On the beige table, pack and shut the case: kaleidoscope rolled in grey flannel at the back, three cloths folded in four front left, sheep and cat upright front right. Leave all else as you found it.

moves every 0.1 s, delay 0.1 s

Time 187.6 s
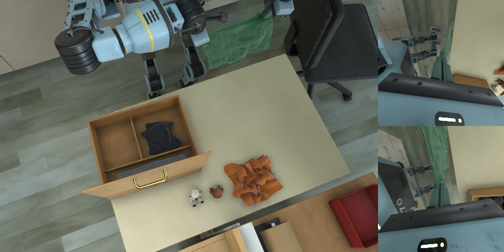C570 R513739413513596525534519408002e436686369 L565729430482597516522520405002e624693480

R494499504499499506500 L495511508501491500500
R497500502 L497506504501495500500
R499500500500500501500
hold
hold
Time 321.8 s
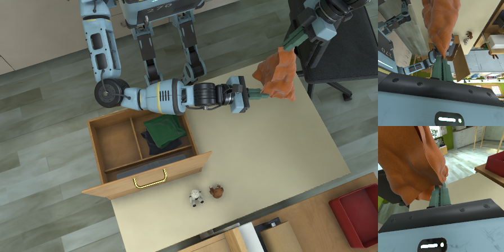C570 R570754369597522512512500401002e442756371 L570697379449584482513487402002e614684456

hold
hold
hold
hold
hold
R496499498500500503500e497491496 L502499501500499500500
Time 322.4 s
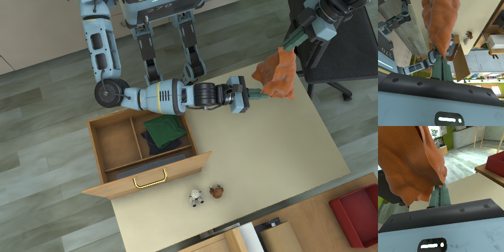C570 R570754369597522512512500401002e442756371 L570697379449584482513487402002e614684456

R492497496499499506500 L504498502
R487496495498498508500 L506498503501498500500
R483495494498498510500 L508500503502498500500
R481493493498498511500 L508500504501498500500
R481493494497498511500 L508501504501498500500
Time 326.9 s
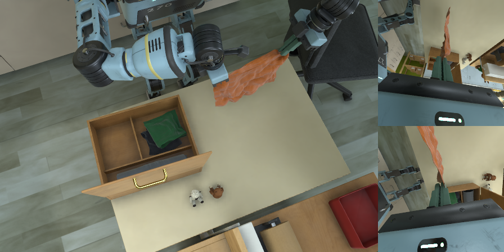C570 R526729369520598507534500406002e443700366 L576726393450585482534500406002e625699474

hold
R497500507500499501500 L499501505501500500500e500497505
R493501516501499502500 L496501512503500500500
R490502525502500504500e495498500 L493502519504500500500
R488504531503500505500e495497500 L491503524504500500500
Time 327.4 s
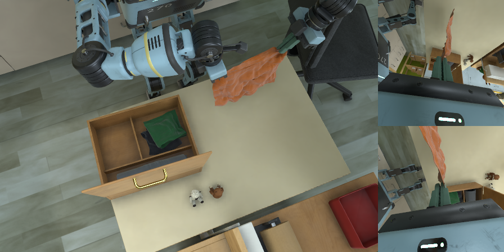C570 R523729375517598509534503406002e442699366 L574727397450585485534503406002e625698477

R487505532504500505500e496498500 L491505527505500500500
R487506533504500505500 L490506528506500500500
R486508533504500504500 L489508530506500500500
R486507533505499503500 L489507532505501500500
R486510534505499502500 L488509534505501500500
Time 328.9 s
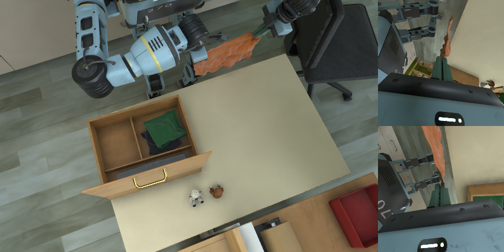C570 R512756404506597525533521408002e438714363 L564754424450586501534521408002e628709491

R513508466 L514509467
R513508465e502502500 L514508465
R513510465 L514510466
R512512467498500499500 L514513468499500499500
R511515468 L514515469498500499500e496499477
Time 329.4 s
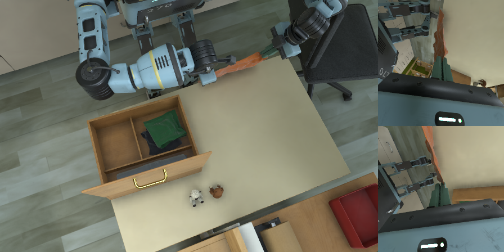C570 R519761386506597524533521408002e440717363 L571759406449586501534521408002e628708477

R511516469498500499500 L513517470498500498500e496500478
R511518469 L513519470498500498500e495501477
R511520470498500500500 L513520471498500499500
R510521471497500499500 L512520472497500499500
R510521471496500499500 L512521473497500498500
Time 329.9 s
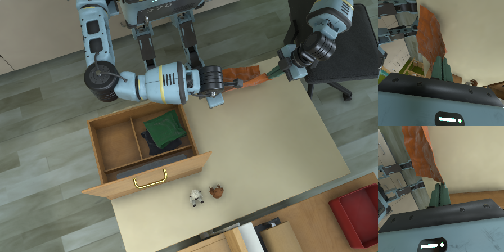C570 R525771371508597521534517407002e444722364 L578769391450587498534517407002e625710466

R510522472496500499500 L512523473496500497500
R510523472495500498500 L512524473495500497500
R510524472495500498500e510506503 L512524473496500498500
R509523471495500499500 L512523473496500498500
R510521471495500499500 L512522473495500498500
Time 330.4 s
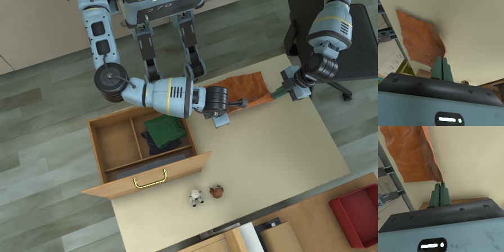C570 R531783357510599514534510406002e450726365 L583781376453588492534510407002e622715455

R510521469494500498500 L512522471494500497500
R510520468492500497500 L512520470493500496500e491510483
R510518467491500497500 L513519469492500496500e490508483
R510516469492500498500 L513517470492500497500
R508512474493500498500 L511512475493500497500
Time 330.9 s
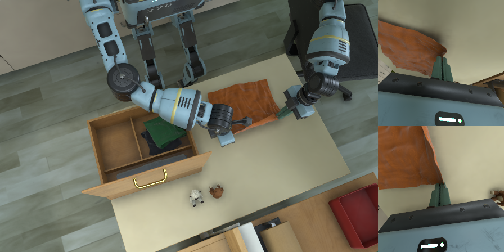C570 R537793341515599502534497406002e458731368 L589791361457588481534497406002e617722445

R506510480494500498500 L508510482495500497500
R503505488 L505505490
hold
hold
hold
R498496501 L501496502499501500500
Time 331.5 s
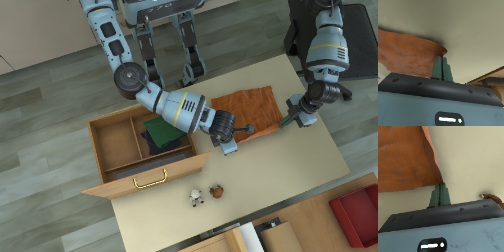C570 R539796336517599497534492406002e461732370 L591794356459588477534492406002e615724443

R497492505499500501500 L500492505499502500500
R497488509498501501500 L500488509499504500500
R497485512498501501500e490488495 L499485512499505500500
R497484515498501501500e489486495 L499484513498505500500
R496484516498502501500 L499484514498505500500
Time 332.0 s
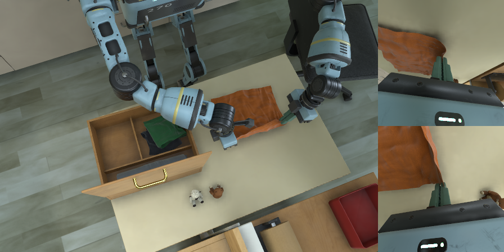C570 R538790341516599495533490406002e456727367 L590788360457587478528490405002e618721448

R496486517498502501500 L499485514498504500500
R497486517498501501500 L499486514498503500500
R497489518498501501500 L498489516498504501500e507491514
R497492519497501501500 L498491516498504501500e507493516
R496495520497502501500 L498494517498504500500
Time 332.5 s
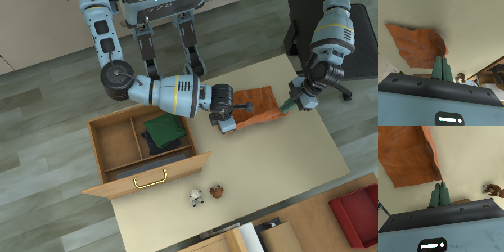C570 R536783351514598490530486406002e452723366 L589780368454586478521486403002e622717457

R496496522498502501500 L497496518499504500500
R497497522498502501500 L497496518498504501500
R497499522 L497498518498505501500
R497503522499501501500 L498503518500504501500
R497507521499502502500 L498506518500504501500
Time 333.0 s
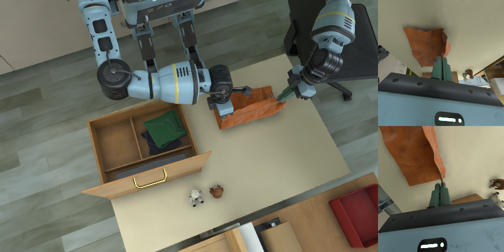C570 R534782363513598486528483405002e451722365 L587779378452585478514483402002e626718466

R497511520e504501501 L497510518500504501500
R498514519500501501500 L498514518500504502500
R498515518500501501500 L498516517501504502500
R497516516500502501500 L498515515501503501500
R497518515501501501500 L497517514501503501500
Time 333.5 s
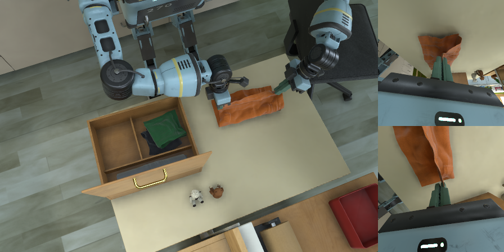C570 R533789374510598485526483405002e453724366 L586786388448584482507484402002e627721472

R498519513501501501500 L498519514501502501500
R498520512501501501500 L499520512502502501500e500504501
R499519510501501501500 L499519510502502501500
R499517507501500501500 L498516507
R499513504501500501500 L499512505501500500500
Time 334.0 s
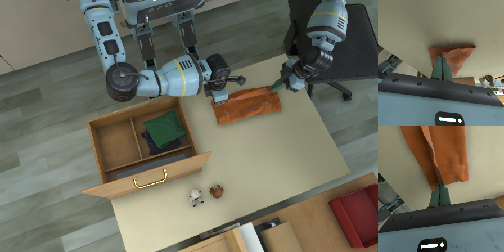C570 R532799380507599487524485404002e455731367 L585796394446583487504486401002e627724473

L500506502
hold
R500500500
hold
R499500499
R498499496 L497500499
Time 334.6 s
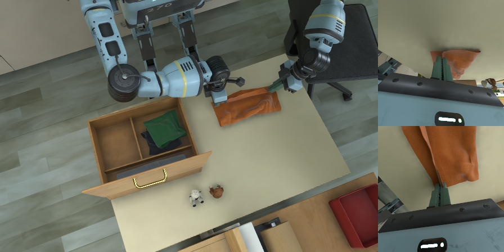C570 R531802381507599487524486404002e455732368 L585798395446583487504487401002e627725473

R496499493500500500512 L495500498500500500512
L496500499
R498500500500500500526 L498500502500500500526
R499499504 L499499505
R498497506500500500507 L499498506500500501532
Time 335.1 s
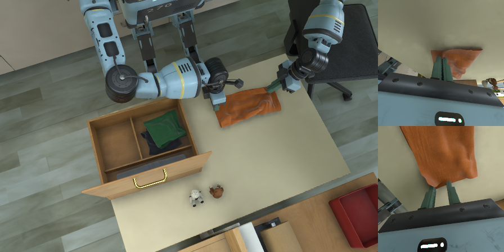C570 R530801380507599487524486404028e454731367 L583798396446583487504487401002e627725473

R498495506 L499496507
R498494506 L500493507
R498489506e501491499 L503488507
R498483505 L506483507
R499476503 L510476506
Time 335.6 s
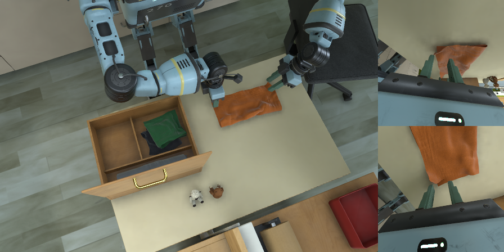C570 R529796383507599487524486404034e453728366 L584793399445583487504487401034e628723479

R499474501 L511474504
R500482500 L507482502
R500494500 L502494501
hold
hold
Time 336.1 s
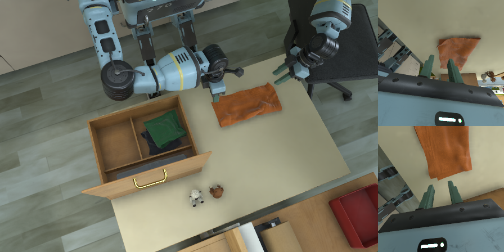C570 R529788383507599487524486404034e453724366 L587785401445583487504487401034e629721482

R500500499500503500500
R501500498501507500503
R502501498501511499500
R502501497501513499505
R501501497502515500500
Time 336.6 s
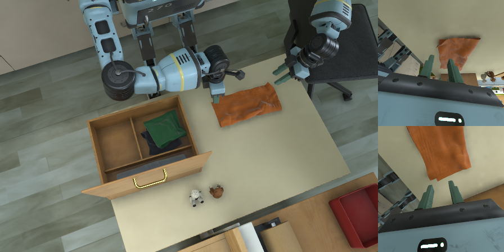C570 R529788382506599488509487401039e453725366 L587785401445583487504487401034e629721482

R502501497502515500500e503500501
R502501497502515499500
R502500497502515499505
R502501497502515499500
R502501497502514499500
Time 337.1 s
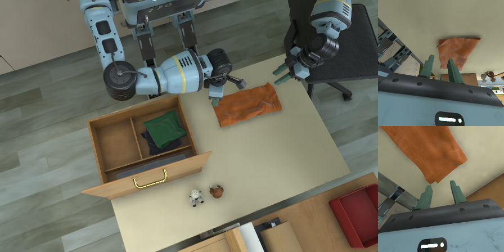C570 R530789380504599490481491402044e455726367 L587785401445583487504487401034e629721482

R502501496502514500500
R502501497501515500504
R502502497501515499500
R502502497502514499500
R502502496502515500500e502500501
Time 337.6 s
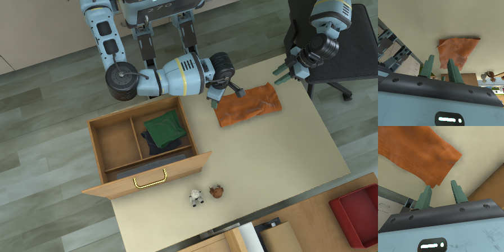C570 R531790379502600493454495411048e455728367 L587785401445583487504487401034e629721482

R503501496502515500504
R504501497501514499500
R503503497501515499500
R503503496502515499500
R503503495502514499503
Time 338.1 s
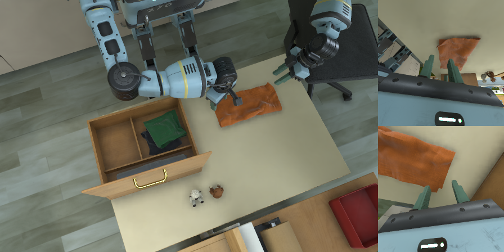C570 R533791376501600496431498428052e457730368 L587785401445583487504487401034e629721482

R504503495502514499500
R504504496502515500500
R503506496502515500500
R503506496501515499503
R502507497501515499500e501502500
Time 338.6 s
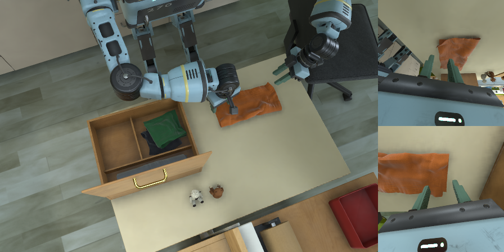C570 R535793374501600499413501450058e458733369 L587785401445583487504487401034e629721482

R502508498502514499500 Le500497499
R501511499502512499500
R501514500501510500500
R500517500
R501517500500501500500
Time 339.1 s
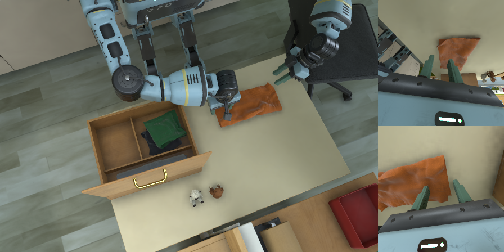C570 R535800374502600501405502469058e459736370 L587785401445583487504487401034e629720482

R500513499
R500508500
R500505500
R500503500
R500502500
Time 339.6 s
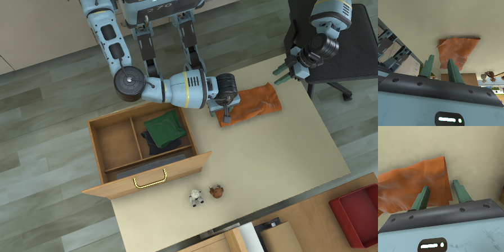C570 R536804374502600501405502469058e459738370 L587785401445583487504487401034e629720482

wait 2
R501502500500500500496
R502502501500500500490
R503502501
R503502501500500500493
R503502501
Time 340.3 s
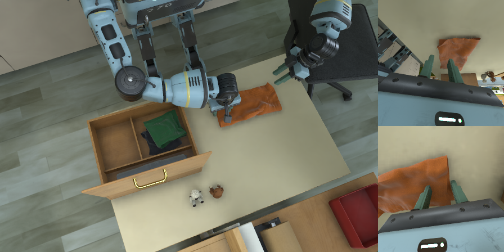C570 R537804374502600501405503469041e460739371 L587785401445583487504487401034e629720482

R503502501500500500494
R504502501
R503502501500500501494
R503502502
R503502501500500500494
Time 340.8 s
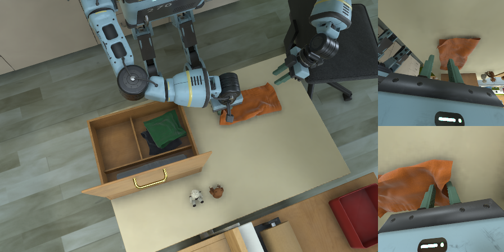C570 R539804375502600501405502469029e462739372 L587785401445583487504487401034e629720482

R503502501
R503502501500500500494
R503502501
R503502501500500501494
R503502501
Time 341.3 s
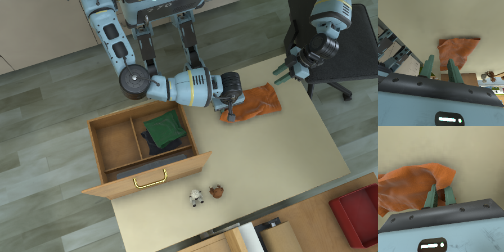C570 R540804375502600501405503469011e463739372 L587785401445583487504487401034e629720482

R503502501500500500496
R504502501
R503503500
R502502500500500501495
hold
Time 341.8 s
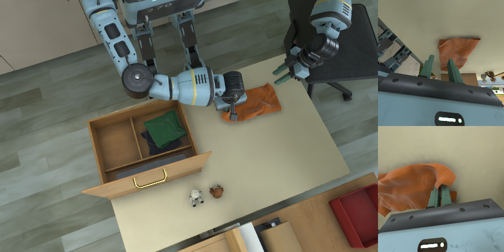C570 R542804376502600501405502469003e465739373 L587785401445583487504487401034e629720482

hold
hold
R501502500
hold
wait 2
R499497499500500499500
